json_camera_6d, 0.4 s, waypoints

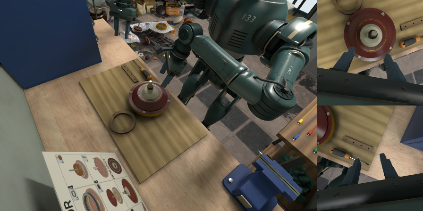R -179 -343 800, -19 80 57, -94 -32 14, 44. L 20 -114 677, -39 54 75, -5 -82 56, 67. Base. Camera 667, 8 -57 -82
{"right": {"position": [-0.179, -0.343, 0.800], "rotation": [-0.296, 0.508, -0.809, -0.936, -0.324, 0.139], "gripper": 0.044}, "left": {"position": [0.020, -0.114, 0.677], "rotation": [-0.920, -0.179, -0.348, -0.053, -0.824, 0.565], "gripper": 0.067}, "base": [0.000, 0.000, 0.000]}

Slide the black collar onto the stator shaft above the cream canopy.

{"right": {"position": [-0.179, -0.343, 0.800], "rotation": [-0.296, 0.508, -0.809, -0.936, -0.325, 0.139], "gripper": 0.044}, "left": {"position": [0.061, -0.135, 0.651], "rotation": [-0.921, -0.173, -0.349, -0.059, -0.824, 0.563], "gripper": 0.070}, "base": [0.000, 0.000, 0.000]}
